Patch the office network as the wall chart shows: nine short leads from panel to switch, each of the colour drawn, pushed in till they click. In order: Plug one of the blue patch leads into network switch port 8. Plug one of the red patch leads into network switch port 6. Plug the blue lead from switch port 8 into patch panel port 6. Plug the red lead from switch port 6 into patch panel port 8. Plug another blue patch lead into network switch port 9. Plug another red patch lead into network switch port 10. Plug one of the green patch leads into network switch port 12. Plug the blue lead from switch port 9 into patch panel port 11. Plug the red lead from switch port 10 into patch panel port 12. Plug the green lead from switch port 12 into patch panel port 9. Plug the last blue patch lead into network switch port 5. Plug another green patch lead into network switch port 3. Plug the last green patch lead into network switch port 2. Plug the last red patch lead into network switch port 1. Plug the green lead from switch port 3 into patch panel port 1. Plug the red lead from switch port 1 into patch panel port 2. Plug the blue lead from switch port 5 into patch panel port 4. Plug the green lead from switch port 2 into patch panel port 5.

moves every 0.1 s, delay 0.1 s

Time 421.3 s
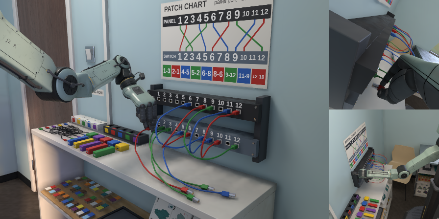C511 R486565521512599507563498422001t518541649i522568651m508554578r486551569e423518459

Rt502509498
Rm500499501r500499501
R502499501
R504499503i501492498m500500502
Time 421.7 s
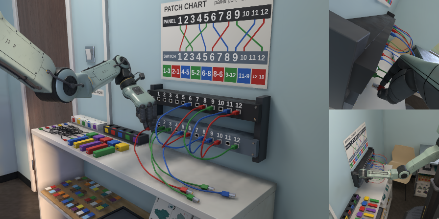C511 R486565521512599508563498422002t518540649i522568651m508553577r486551569e423518459

R506499506
R507500507
R506500506
R505500504
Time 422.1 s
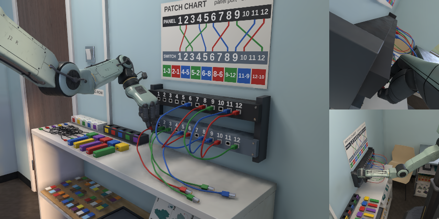C511 R489564524512599508563498422002t518541649i521569651m508554579r486551569e425514461

R503499502
hold
hold
R500500500
R501500501
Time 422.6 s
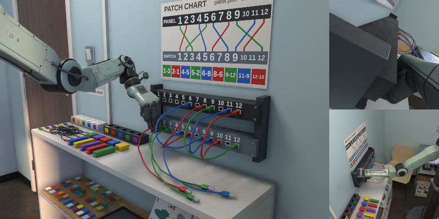C511 R490564524512599508563498422002t518541649i521569651m508554579r486551569e426512462

R501500501
R501500501
R502500502
R502499502
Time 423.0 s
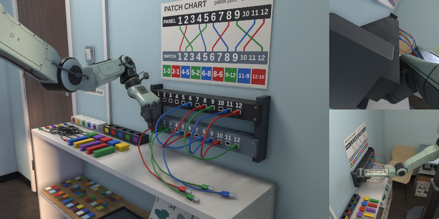C511 R491565525512599508563498422002t518541649i521569651m508554579r486551569e426510463

R502499502
R502500502
hold
R501500501t504509498i502490497
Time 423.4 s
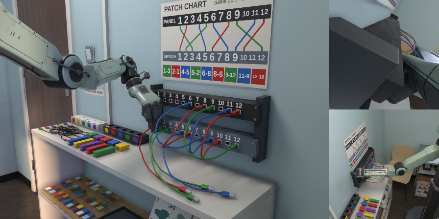C511 R491565526512599508563498422002t517541649i521569651m508554579r486551569e427509464

Rt504511497i502489496m500500499
Rt504512497i502487496m500500498r500501499
Rt504515496i502485495
Rt504518494i503481493
R501500502501500499500t505520494m500500499r500500499
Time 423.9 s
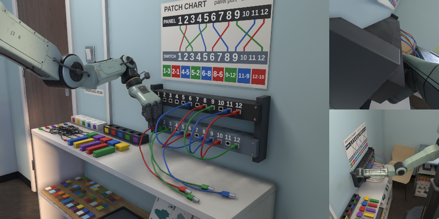C511 R491565526512599508563498422001t518541649i521569651m508554577r486551569e427509464

R502500503i504480493
R503500503501500499500t505519494
R504500503
R503500503
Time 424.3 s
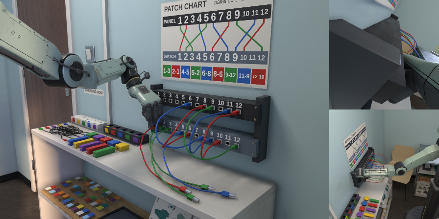C511 R492565526513599509563498422000t517542649i523569651m508554576r486551568e427508464

hold
hold
hold
Rt507518494
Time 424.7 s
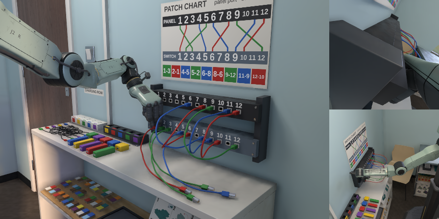C511 R492565526513599509563498422000t517543649i523569651m508554576r486551568e427508464

hold
Rt505513496i501485495
R501500501t502504499i500495498
R500500500501500499500t500499500i501500500
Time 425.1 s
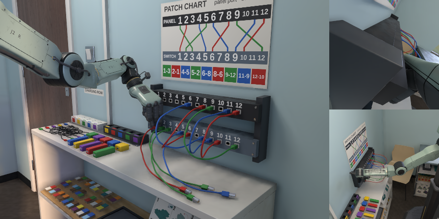C511 R492565526513599509563498422001t517542649i523569651m508554576r486551568e427508464

R498501498504502494500i501501500
R495502496509503488500i500501500
R492504494513504483500t500499500i499502500
R490505493515505479500t500498500i499504500
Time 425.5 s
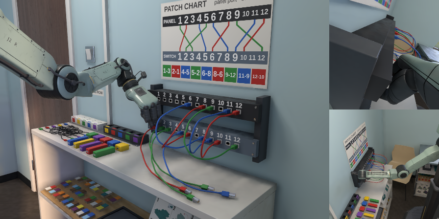C511 R491565526529594519560498420003t517540649i523571651m508554576r486551568e421521457

R490506492516506477500t501494499i499508499m500499504r500499503
R490507493516506476500t502493499i498510498m500499508r500498507
R491507494515506478500t502496500i497509499m500498509r500497508
R492506496514505481500t501499500i498502500m499500507r500498507
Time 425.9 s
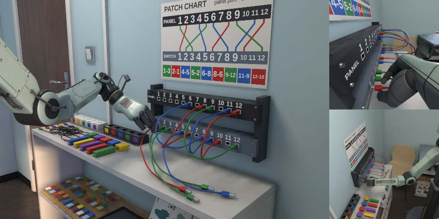C511 R489566524557575534553498415012t518534648i522578650m508553582r487550572e413533448

R495504497509503487500m499500505r500499505
Rt501501500i500498500
R499500500501501499500i500498500m500500503r500500502
R500500500
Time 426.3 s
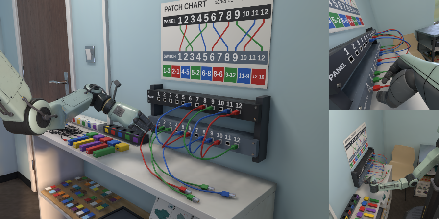C511 R487567523569561539549500413012t519535649i521579650m508552588r487548579e408537444

R500500500500500500500
hold
Rt500504500i500496500
Ri500495500
Rt500504500i500495500
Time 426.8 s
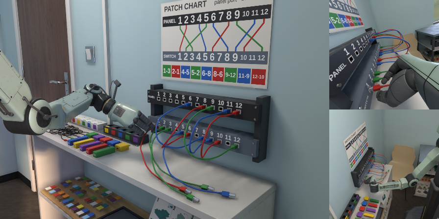C511 R487567523569561539549500413008t520537649i521576650m508552589r487548579e408537444

Rt500504500i501495500
Rt500504500i501495500
Rt500504500i501495500
Rt500504500i501494500
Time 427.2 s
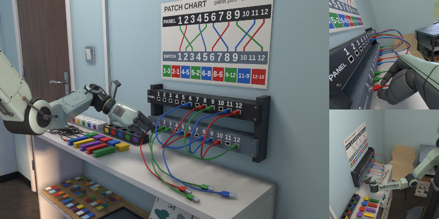C511 R487567523569561539549500413000t520542649i522570651m508552590r487548579e408537444

Rt500501499i500497499
Rt502517494i503482493m500500498r500501498
R500500500t504532487i506468485m500500496r500500496
Rt505540481i508462479
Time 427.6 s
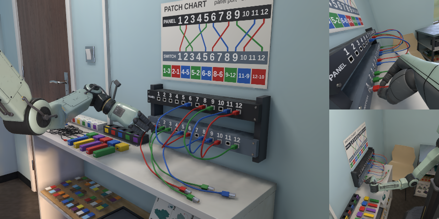C511 R487567523569561539549500413000t519545648i522565649m508552588r487549577e408537444

Rt506537482i507464480m500500496r500500496
Rm500500496r500500497
Rt506535483i507465481m500500496r500500497
R501500501t505529488i506471486m500500496r500501497
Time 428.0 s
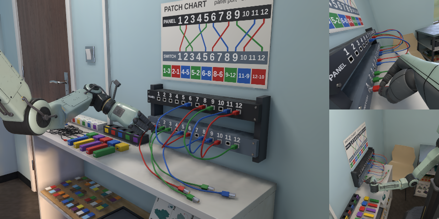C511 R487567523569561539549500413000t518547647i523564649m508552583r487548573e408538443

R503500503t504522492i504478490m500500496r500501497
R505500505t503519493i503480492r500501497
R508500508t505523491i505476489m500500497r500501497
R510500510t506527489i505472487m500501497
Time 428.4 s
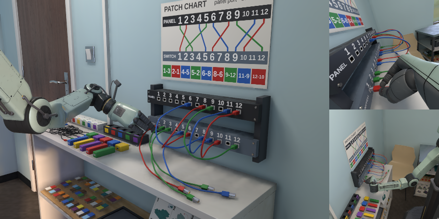C511 R488567524569562538549500413000t516547647i522565650m508553578r487550569e409536445

R512501513t508530487i507467484r500501498
R514502514t508533485i507464481m500501498r500502499
R513503514t509534484i508463480
R514503514t508529487i507466483
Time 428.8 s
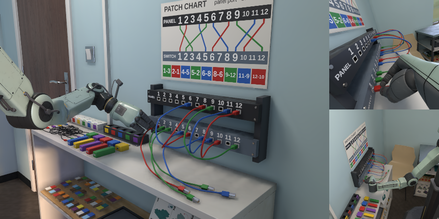C511 R489566525569562537548500412000t515550647i522566650m508554576r486552567e410534448

Rt508524490i506469486m500500501r500500501
R514504514t507521492i505473488m500500502
Rt507516494i504477491m500499503r500499502
Rt506511497i503482494m500499503r500499503
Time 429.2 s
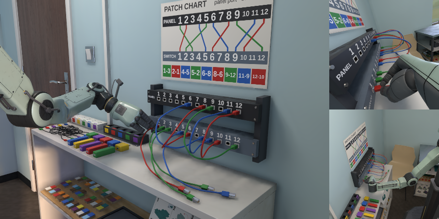C511 R489566525569562537547500412000t514550647i522567651m508554578r486552569e410534448

Rt506506499i502486496m500499504r500498503
Rt506502500i502490497m500500504r500499504
hold
Rm500500503r500499503
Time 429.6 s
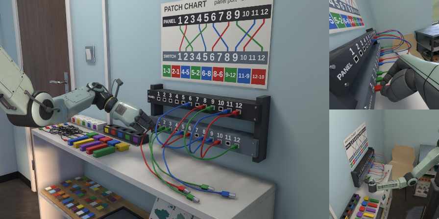C511 R489566525569562537547500412000t514550647i521569651m508553582r487550573e410533448

Rm500500503r500499502
R513504511r500499502
R507502505500499500500t506497501i501493498m500500502r500500502
R501500500500500500500t505491502i500500499m500500504r500500504
R500500499t505487502i500506499m500500504r500500504
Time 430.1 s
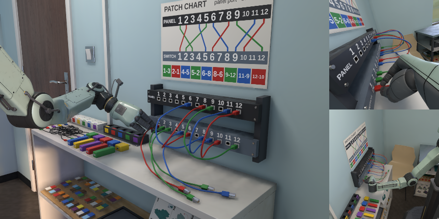C511 R489566525569562537547500412000t515548647i521569651m508553586r487549577e409535447

R498498499t505488502i499508499
R495493497501499499500t504490501m500500502
R491490494500498500500t501497500i499503500m500500501
R490486489497496501500
